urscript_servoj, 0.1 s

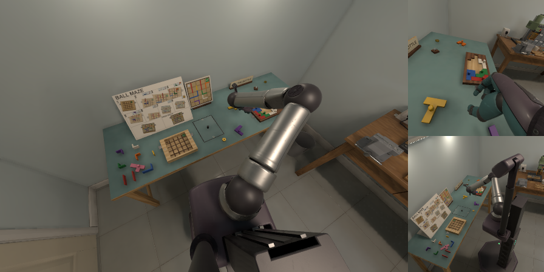R joints 48 63 47 90 73 -63 -29, 614 -271 96, 38 -7 -92, -9 -99 3, 13, tips 15 27 125, 15 66 125, 6 43 74, -10 40 66, -22 39 59. Torso joints 718. Base. Camera 11 137 790, 53 -11 -84, -21 -98 0
servoj([0.8463, 1.1030, 0.8248, 1.5731, 1.2742, -1.1008, -0.5110])
rq_move(221)
set_thumb([0.015, 0.027, 0.125])
set_index([0.015, 0.066, 0.125])
set_middle([0.006, 0.043, 0.074])
set_ring([-0.010, 0.040, 0.066])
set_little([-0.022, 0.039, 0.059])
set_torso([0.718])
set_base([0.000, 0.000, 0.0000])

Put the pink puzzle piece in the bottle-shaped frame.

servoj([0.8742, 1.0356, 0.8657, 1.8096, 1.1411, -1.0186, -0.4833])
set_index([0.015, 0.067, 0.125])
set_base([0.000, 0.000, -0.0001])
